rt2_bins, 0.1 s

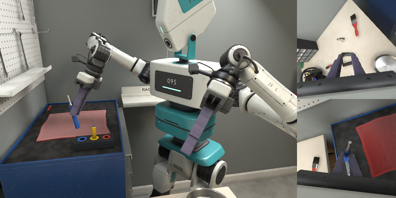R 486 -218 161, 42 -20 -89, -79 -57 -24, 18. L 450 295 203, 61 -8 -79, -72 -47 -51, 32. Base. Camera 828 538 477, -67 -67 -32, -71 71 1

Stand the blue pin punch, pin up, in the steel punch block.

0 125 131 122 106 123 144 255 128 128 128 128 128 128 191 128 128 128
